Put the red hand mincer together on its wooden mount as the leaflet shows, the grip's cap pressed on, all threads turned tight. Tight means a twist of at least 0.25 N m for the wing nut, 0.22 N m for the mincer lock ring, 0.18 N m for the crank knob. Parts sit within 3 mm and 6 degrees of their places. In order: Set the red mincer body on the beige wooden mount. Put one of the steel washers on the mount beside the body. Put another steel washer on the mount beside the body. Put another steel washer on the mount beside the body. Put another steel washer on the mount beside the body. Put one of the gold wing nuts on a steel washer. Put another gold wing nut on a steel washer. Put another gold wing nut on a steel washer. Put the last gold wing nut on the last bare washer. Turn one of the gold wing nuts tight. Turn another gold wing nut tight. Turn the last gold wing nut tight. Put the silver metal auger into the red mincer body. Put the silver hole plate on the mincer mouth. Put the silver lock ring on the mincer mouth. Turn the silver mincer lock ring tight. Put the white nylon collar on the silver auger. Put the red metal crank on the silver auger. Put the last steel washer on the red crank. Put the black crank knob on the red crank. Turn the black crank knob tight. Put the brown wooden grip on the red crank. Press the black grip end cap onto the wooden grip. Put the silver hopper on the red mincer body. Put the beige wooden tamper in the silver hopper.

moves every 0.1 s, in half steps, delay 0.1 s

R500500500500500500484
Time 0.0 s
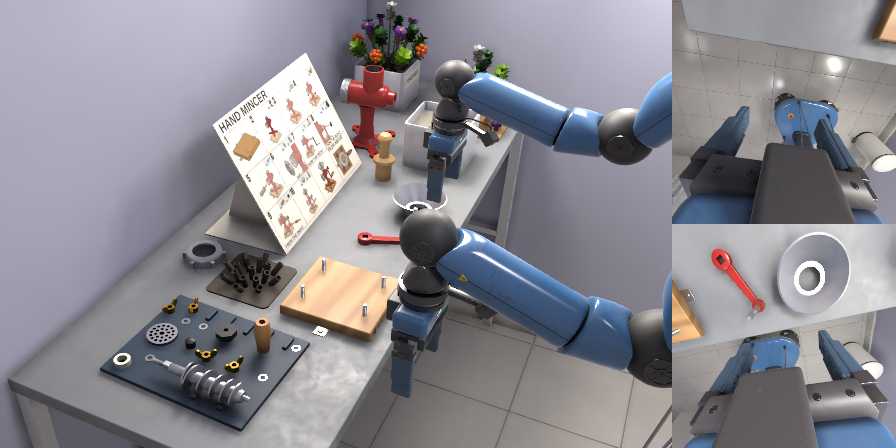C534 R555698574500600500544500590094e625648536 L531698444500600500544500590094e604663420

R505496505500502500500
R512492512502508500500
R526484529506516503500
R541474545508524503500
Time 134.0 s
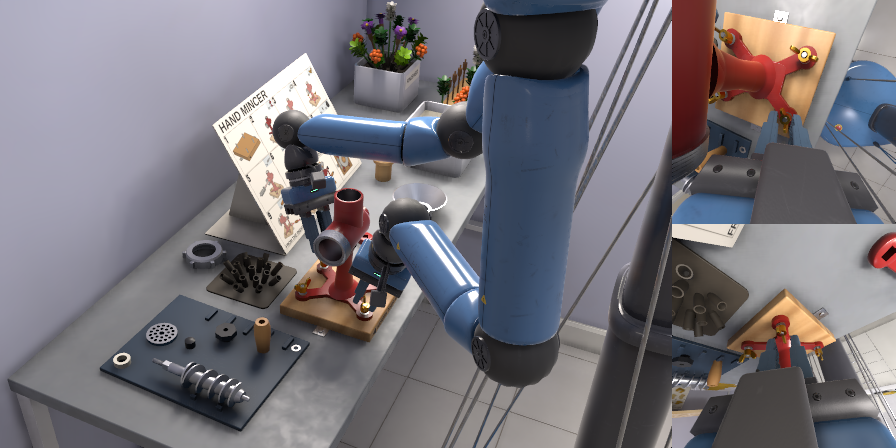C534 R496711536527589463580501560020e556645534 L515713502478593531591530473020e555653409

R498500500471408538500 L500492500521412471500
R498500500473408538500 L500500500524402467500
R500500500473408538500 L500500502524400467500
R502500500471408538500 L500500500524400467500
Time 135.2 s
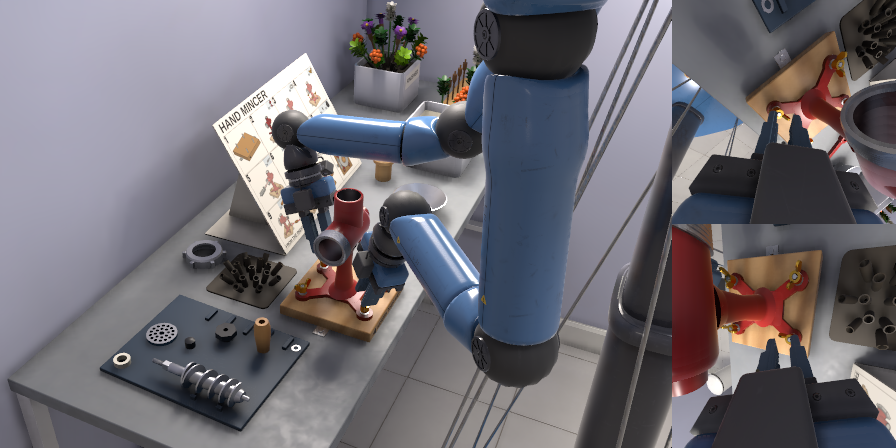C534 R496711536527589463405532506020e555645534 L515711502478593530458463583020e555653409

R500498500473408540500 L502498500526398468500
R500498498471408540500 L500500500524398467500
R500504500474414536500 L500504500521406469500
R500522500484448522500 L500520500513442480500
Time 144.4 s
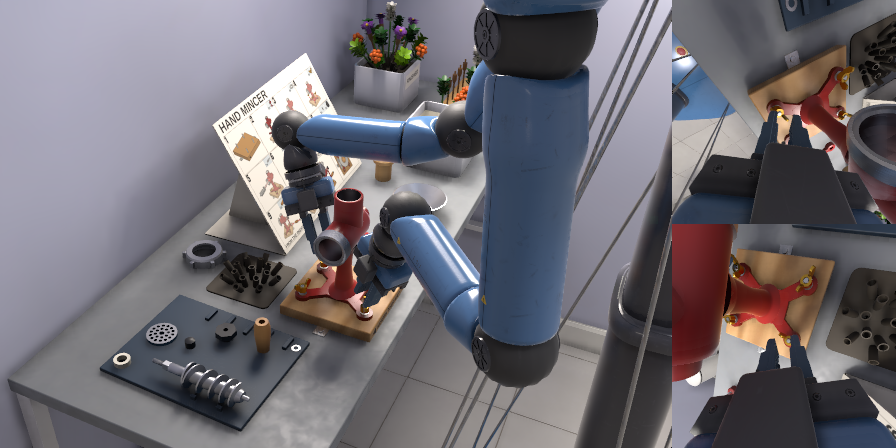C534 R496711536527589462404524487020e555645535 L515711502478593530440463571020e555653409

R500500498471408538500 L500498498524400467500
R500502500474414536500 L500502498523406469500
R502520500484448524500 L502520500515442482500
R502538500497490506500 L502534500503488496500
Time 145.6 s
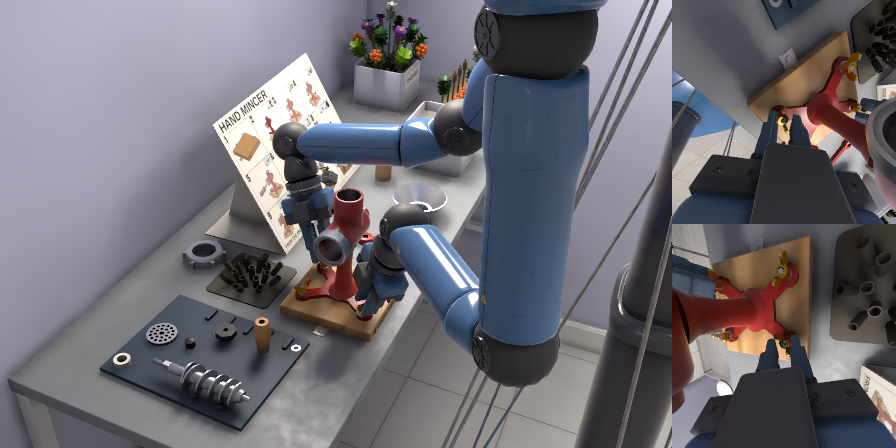C534 R496717536527589463415540534020e554644535 L515716502478593531474464590020e555653409

R498500500529596460500 L500500500477594531500
R498500500529596460500 L498500498477594531500
R496500499529596460500 L498502498479594531500
R496502499531596461500 L498502498479594531500
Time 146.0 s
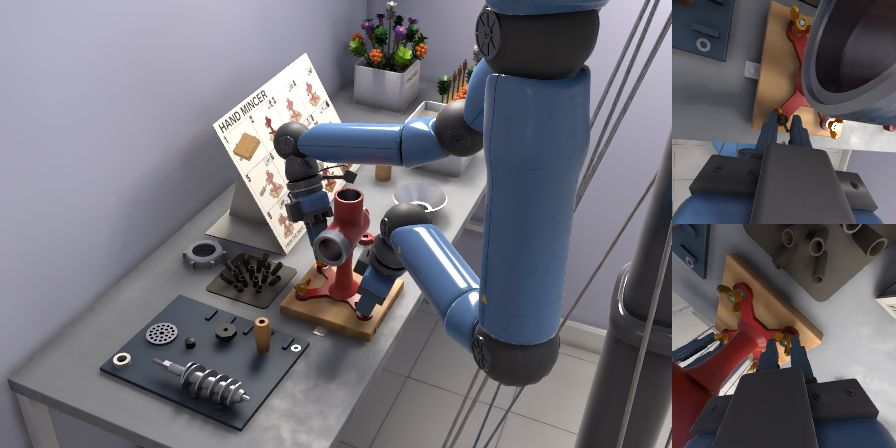C534 R496717536527589462475544586020e554645535 L515716502478593531548483586020e555653410

R498502502531596459500 L498500500477592531500
R500502502529596458500 L498500500477592531500
R500502502529596460500 L498500502477594531500
R500502502529594460500 L500498502479594531500
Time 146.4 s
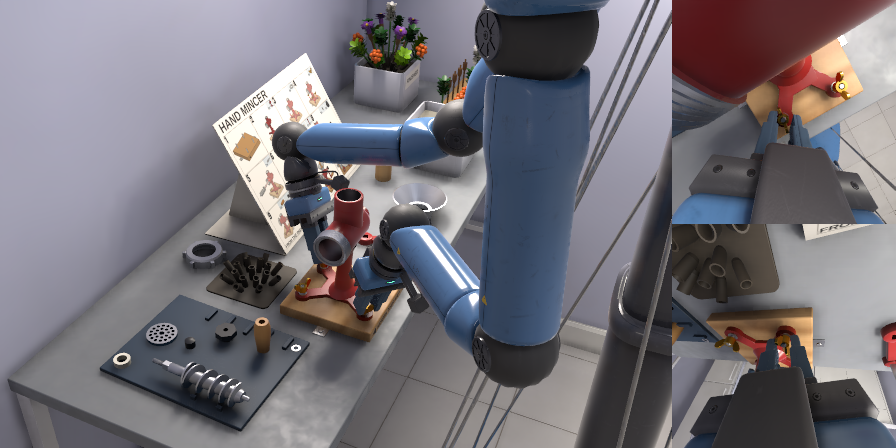C534 R496717535527589463560515579020e554645535 L515717502478593530596514525020e555653409

R502500502529594460500 L500498502479594531500
R502498500529590462500 L502498502479586529500
R502500500518556477500 L502498502487554518500
hold
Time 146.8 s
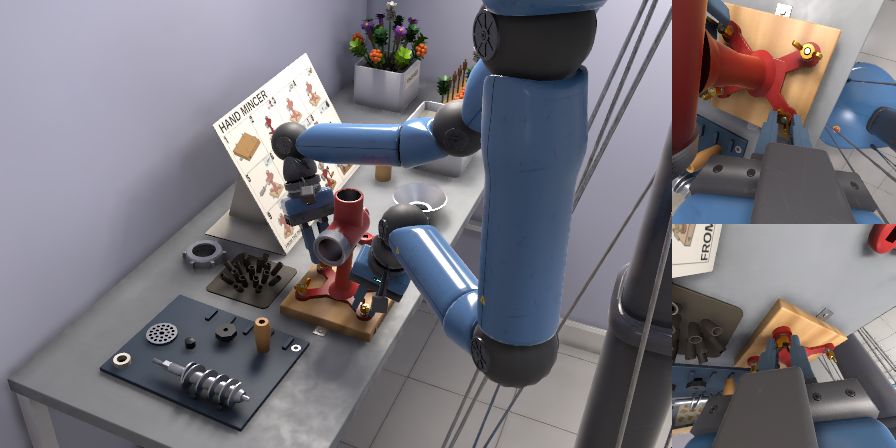C534 R495717535527589463593485533020e554645535 L514717502478593530589532468020e555653409

L504500503
hold
hold
R502478500495486505500
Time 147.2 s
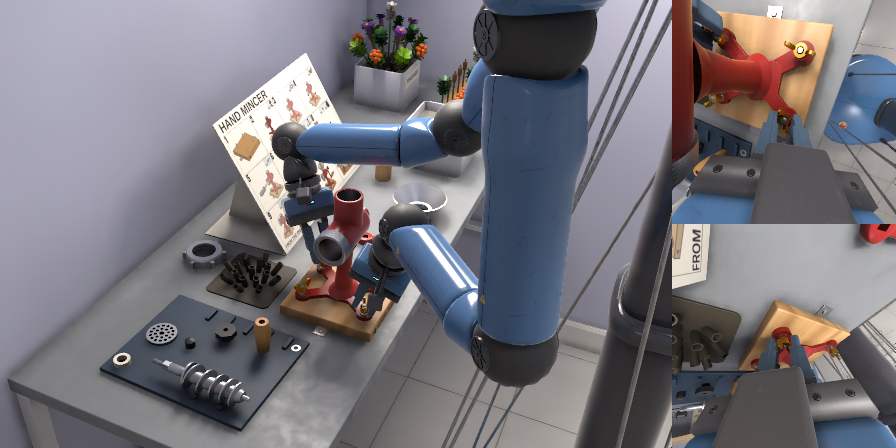C534 R495717536527589463594484530020e554645535 L514717502478593530588532465020e555653409

R502460500489468514500 L502496500502498498500
R500468500482442525500 L502480500505486495500
R502490500476420533500 L502466500508466489500
R500498500474410536500 L502474500513436480500
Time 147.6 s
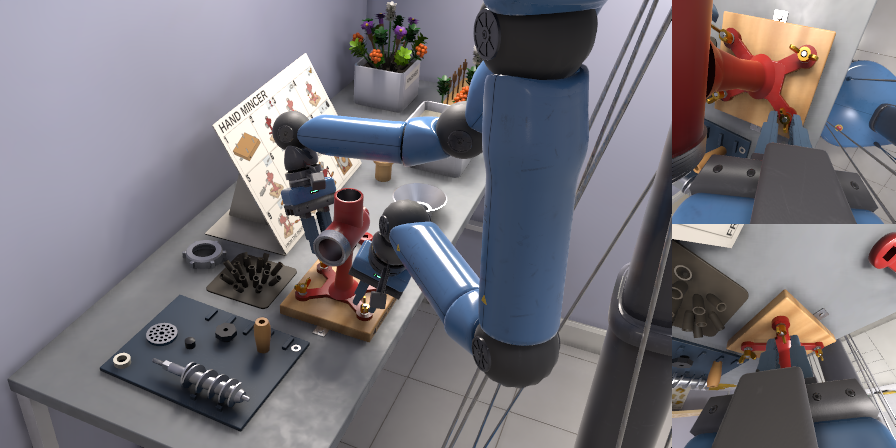C534 R496711536527589463574505567020e555645535 L515713502478593531593530477020e555653409

R498500500471408538500 L500490500521412471500
R498500500471408538500 L498498502524402467500
R500500500471408538500 L500500500524400467500
R500500500471408538500 L500500500524400467500
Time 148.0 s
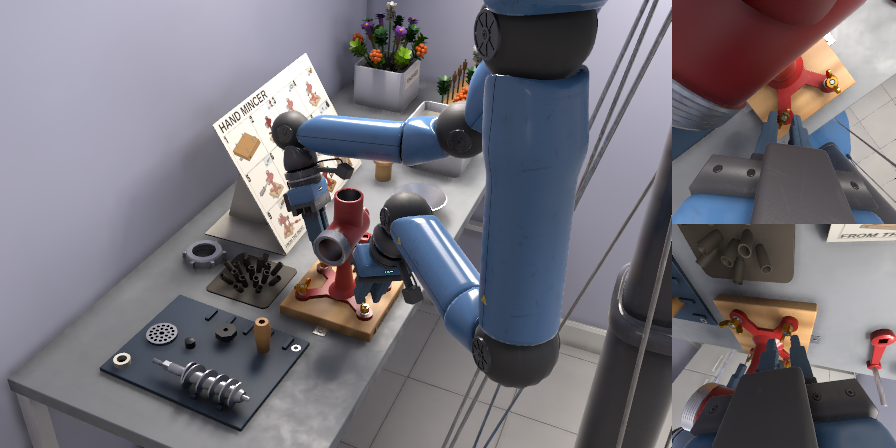C534 R496711536527589463518533593020e555645535 L515712502478593530592509539020e555653409

R500500500471408540500 L500500500524400465500
R502498500471410540500 L500500500524400467500
R502500500473408538500 L500500500524398467500
R500500500473408538500 L502500500524398467500
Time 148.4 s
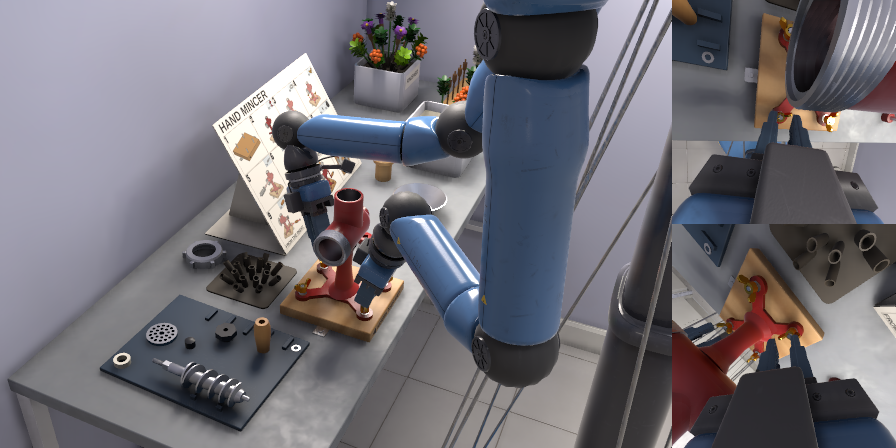C534 R496711536527589463438546563020e555645535 L515712502478593530527476593020e555653409

R498500500471408538500 L500500500524400467500
R500500500471408538500 L500500500526400468500
R500500500471410540500 L500500500526400468500
R500498500471410540500 L500498498524400467500
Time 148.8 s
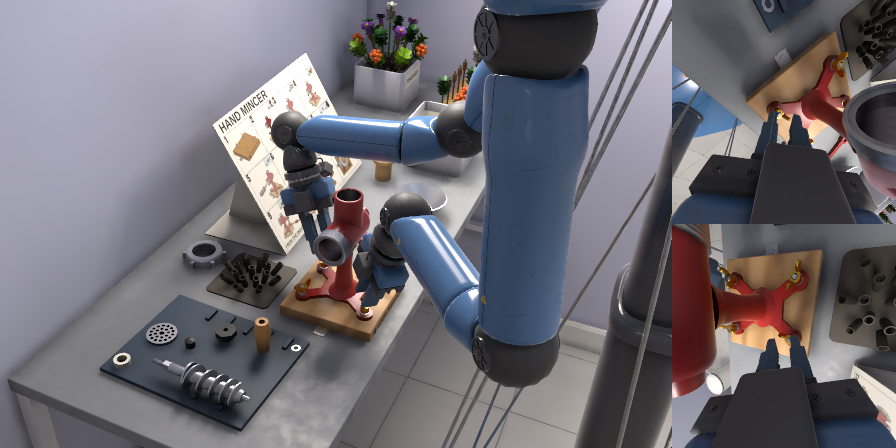C534 R496711536528589463405532505020e555645535 L515712502478593530458463583020e555653409

R502498500473408538500 L500498500524400465500
R502500500473408538500 L500500500524398465500
R500504500474414536500 L500504500521406469500
R500522500484448522500 L500520500513442482500
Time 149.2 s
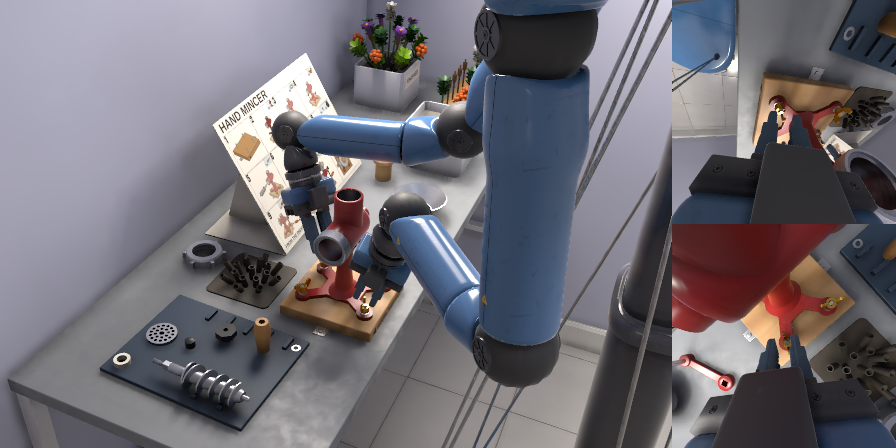C534 R496712536527589463426495433020e555645535 L515712502478593530404474513020e555653409

R500538500497490506500 L500534500505486497500
R500528500511538486500 L500524500492536513500
R500508500524576467500 L502508500482576525500
R500500498529592460500 L502500500479592529500
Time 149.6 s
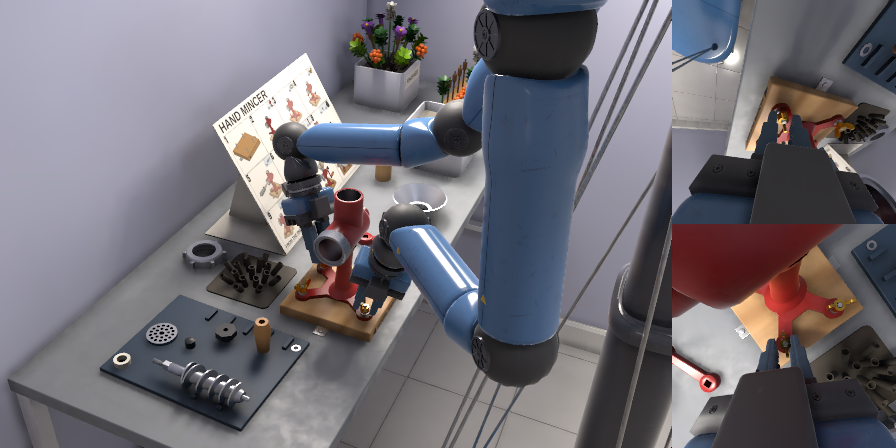C534 R496717536527589463418501443020e554645535 L515717502478593530408470525020e555653409

R500500498529596460500 L502500498479594531500
R502500500529596460500 L502500498477594531500
R502498500529596460500 L502502498477594531500
R500498500529596460500 L502502500477594531500
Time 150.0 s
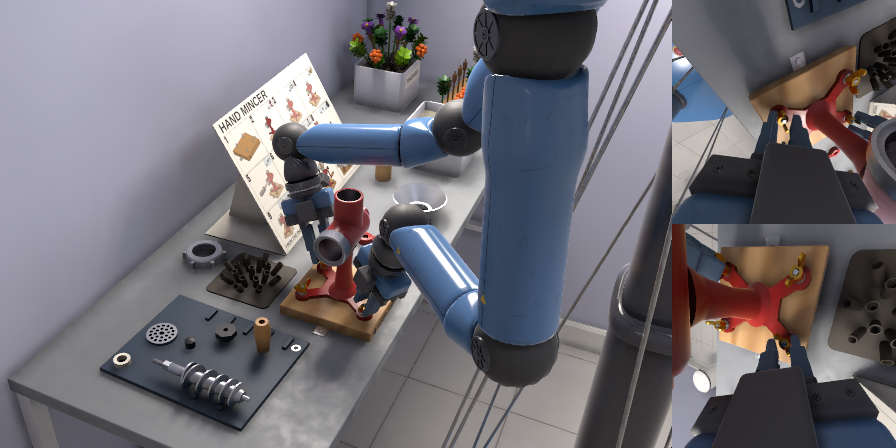C534 R496717536527589463408535515020e554645535 L515717502478593531457463582020e555653409

R498498500529594460500 L500502498477592531500
R498500500529594460500 L500500498477592531500
R498500500531596459500 L500500498477594531500
R498502500531596459500 L498502498477594529500
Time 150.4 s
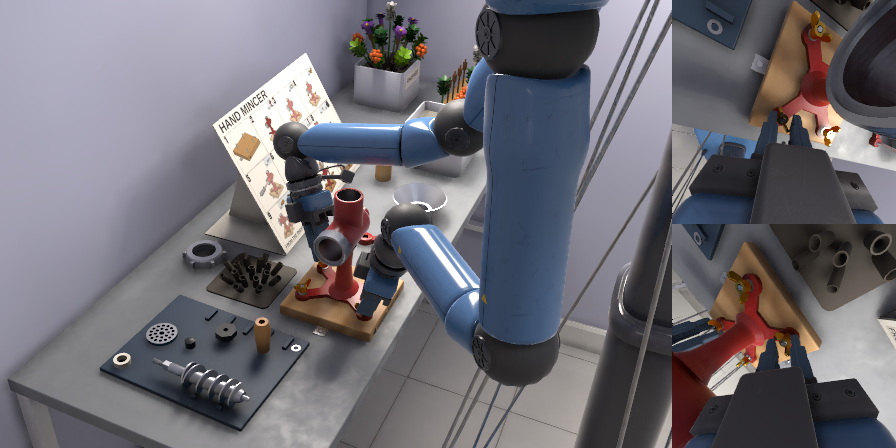C534 R496717536528589463466545582020e554645535 L515717502477593530539480590020e554653409

R496502501531596461500 L498502498477594529500
R496502501529596460500 L498500500479594531500
R498502502529596460500 L498500502479592531500
R500500502531596461500 L498500502479592531500
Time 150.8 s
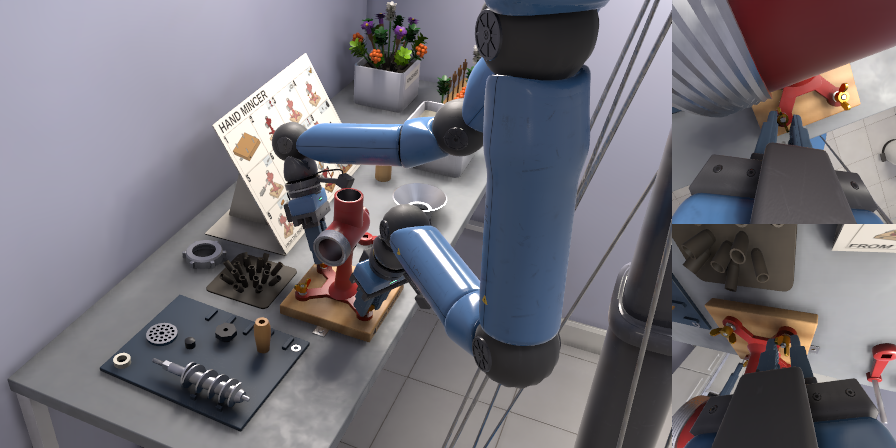C534 R496717535527589462533528590020e553644535 L515717502478593531586503550020e555653409

R502500500531596461500 L500498502478594533500
R502500500529596460500 L500498502478594533500
R502500502527588462500 L501498504479588529500
R502500502516554476500 L501498504487554518500
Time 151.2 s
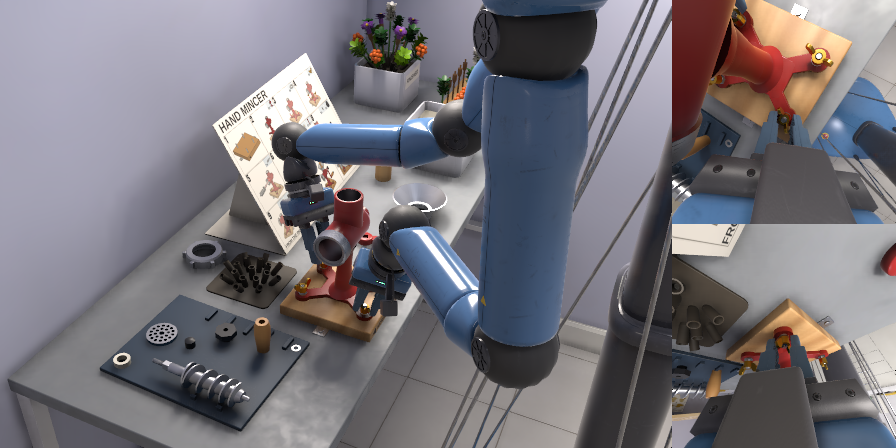C534 R495717535527589463589492546020e554645535 L514717501478593531594529481020e555653409

R502500500505520493500 L502498502495518505500
L504500501
hold
hold
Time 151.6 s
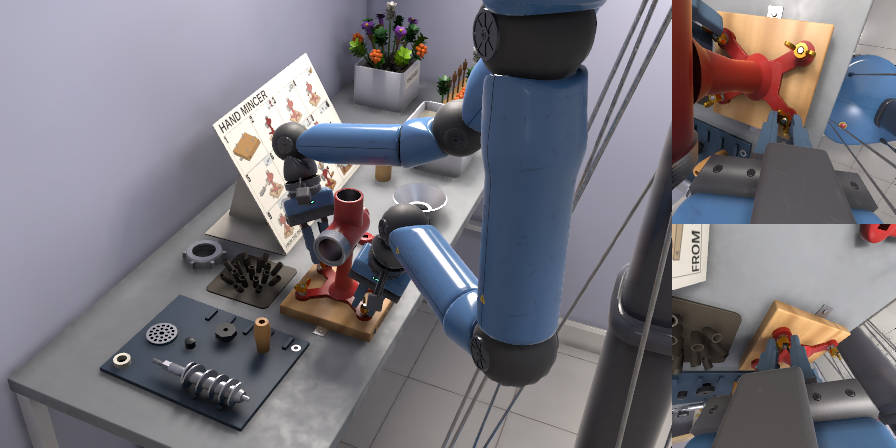C534 R495717536527589463594484530020e554645535 L514717502478593530588532465020e555653409

hold
R502478500495484505500
R502460500490466512500 L502496500500498498500
R500470500484442526500 L502480500505486495500
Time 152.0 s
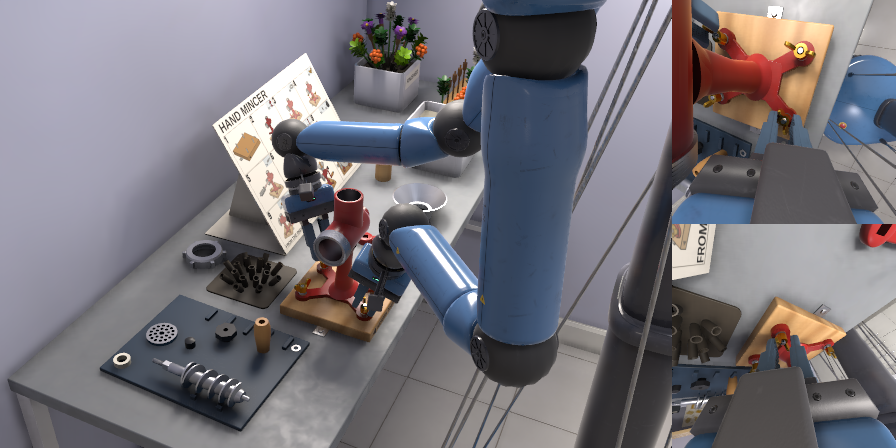C534 R496714536527589463592488538020e554645535 L514717502478593530588532465020e555653409

R502490500476420535500 L502464500508466489500
R500498500471410538500 L502474500513438480500
R498500500471408538500 L500492500521412471500
R498500500473408538500 L498500500524402467500
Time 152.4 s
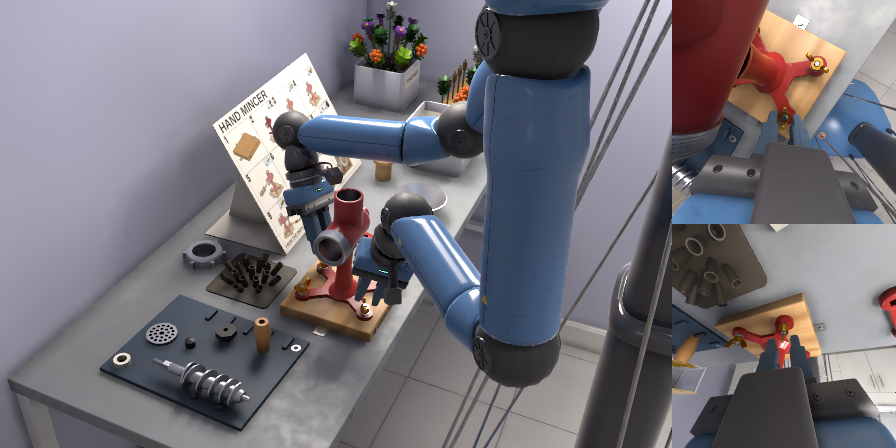C534 R496711536527589463553519583020e555645535 L515712502478593530597523501020e555653409

R500500500473408538500 L498500500524400467500
R502500500471408538500 L500498500524400467500
R502500500471408538500 L502498500524400467500
R500498500471410538500 L502500500524398467500
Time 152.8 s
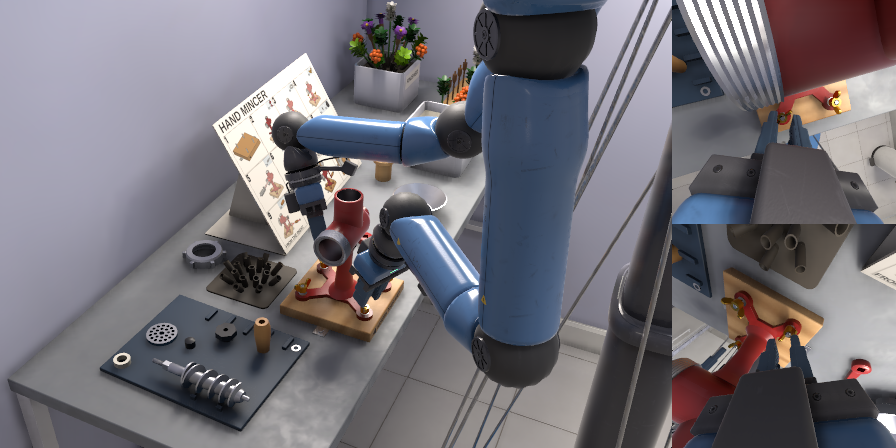C534 R496712536527589463470544585020e555645535 L515712502478593530563490577020e555653409

R500498500471410538500 L500500500524398467500
R500500500473408538500 L500500500526400468500
R500500500473408540500 L500500500526400468500
R500500500471408540500 L500500500524400465500
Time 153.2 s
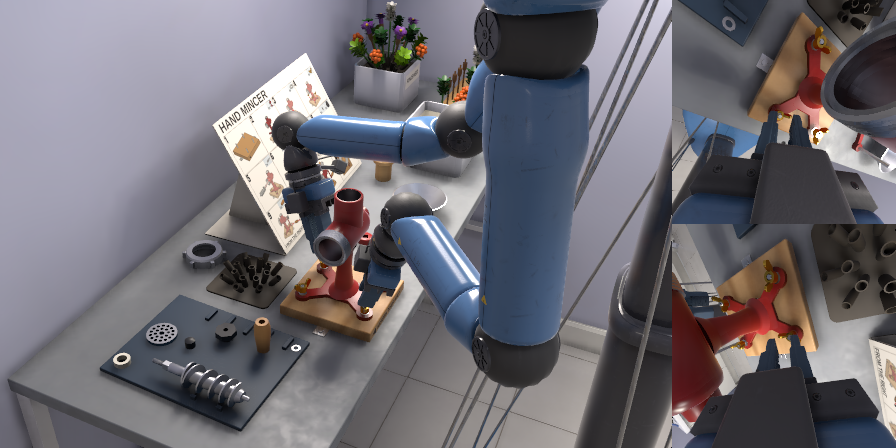C534 R496711536527589463419542541020e555645535 L515712502478593530497468595020e555653409

R500500500471408538500 L500498500524400465500
R500500500471408538500 L500500500524400467500
R500500500471408538500 L500500500524400467500
R500500500473410538500 L500500500524398467500
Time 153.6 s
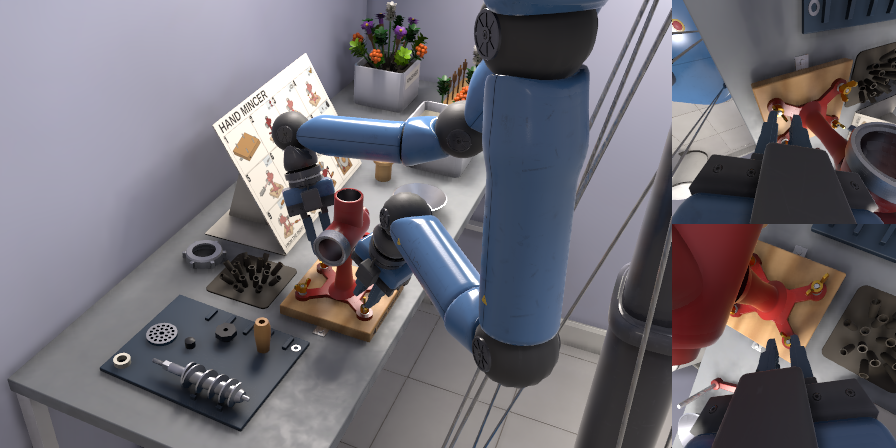C534 R496712536528589463409512461020e555645535 L515712502478593530420465549020e555653409

R500502500474416536500 L500502500523406469500
R500520498484446524500 L500520500513442482500
R500538500497488506500 L500536498503486496500
R500528500511538484500 L500526500492536511500
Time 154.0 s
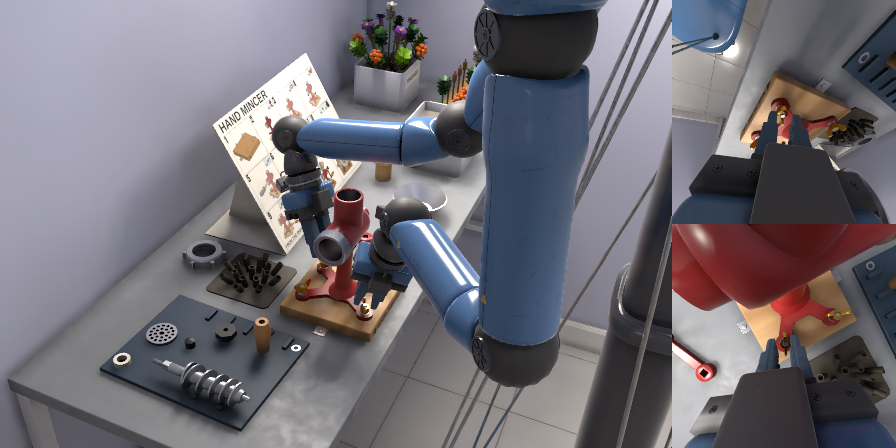C534 R496716536527589463431492428020e554645535 L515716502478593530403475506020e555653409

R500508500524578467500 L500508500482576523500
R500500500529594462500 L500500500479592531500
R502500500529596460500 L502498500479594531500
R502500500529594460500 L504500499477594531500
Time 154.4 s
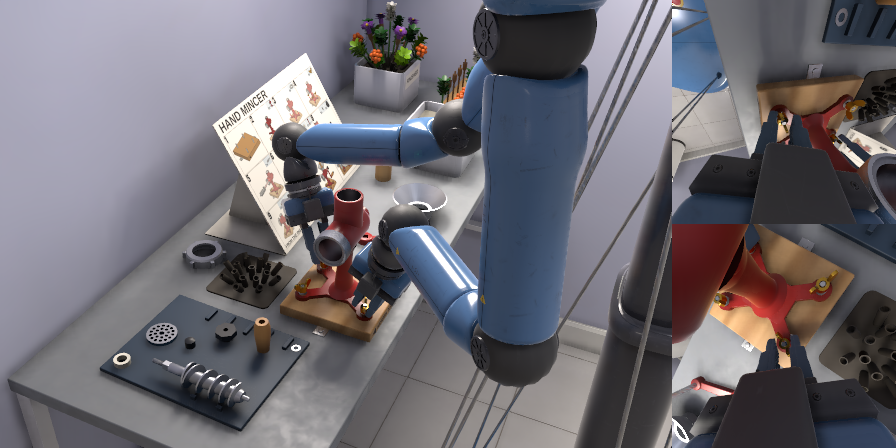C534 R495717536527589462404519478020e554645535 L514717502478593531427463558020e555653409

R502500500529594458500 L504500501477594531500
R500498498529596460500 L502500500477592531500
R498498498531596461500 L500500498479592529500
R498500500531596461500 L500502498477594529500
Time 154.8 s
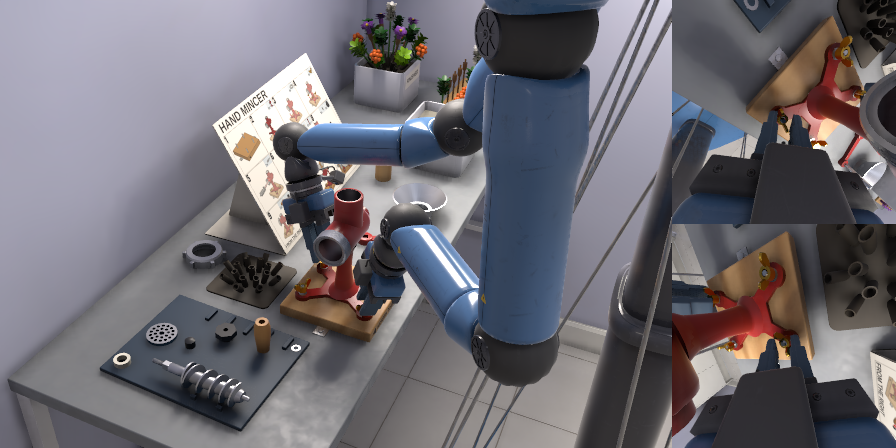C534 R496717536527589463433545559020e554645535 L515717502478593531502469595020e555653409

R496500499529596460500 L498502498477594531500
R498502500529596460500 L498500498479594531500
R498502502529596460500 L498500498477594531500
R498502502529596460500 L498502500477592531500
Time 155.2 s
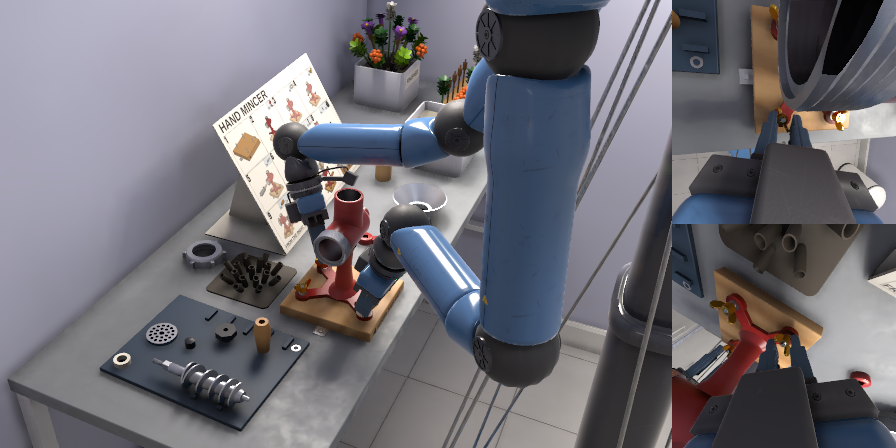C534 R496717535527589463495540591020e554645535 L515717502478593531563489577020e555653409

R498502502529594460500 L498502502479592531500
R500500502529594458500 L498500502479594531500
R500500500531596459500 L500498502479594531500
R500500500531596461500 L500498502479594531500
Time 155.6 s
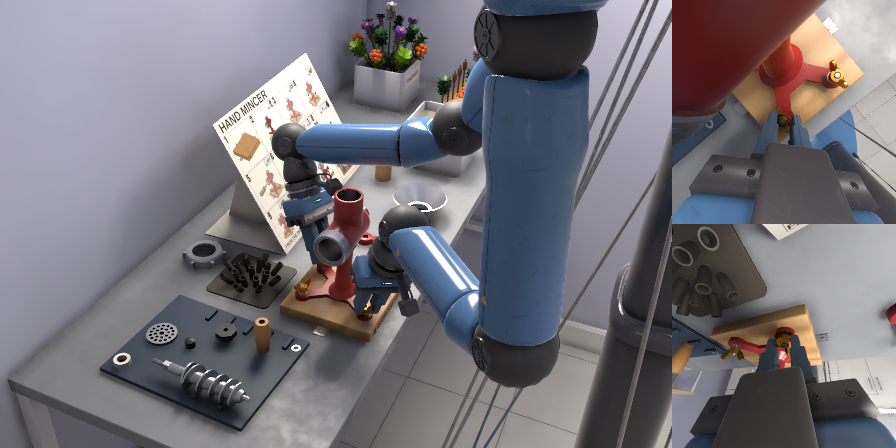C534 R495717535528589463574505568020e553644535 L515717502478593531598520507020e555653409

R502500502526588464500 L502498502479586529500
R504500503516556476500 L502498502487554518500
hold
hold
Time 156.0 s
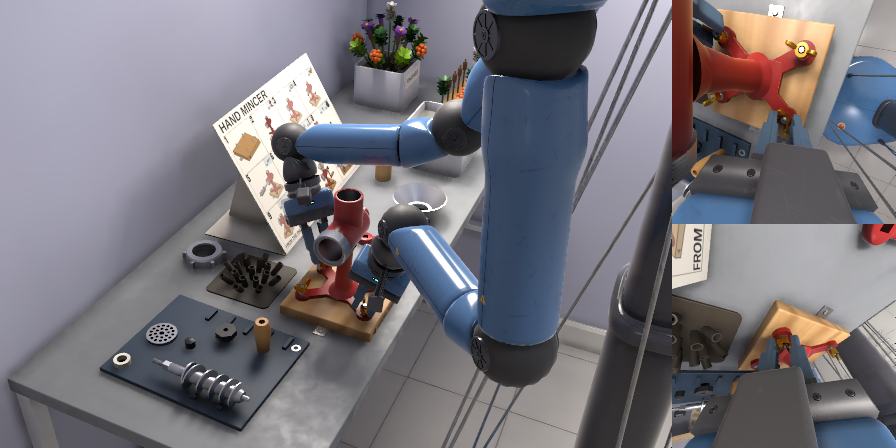C534 R495717536527589463594484530020e553644535 L514717502478593530588532465020e555653410

L504500501500500500500
hold
hold
R502478500497486506500
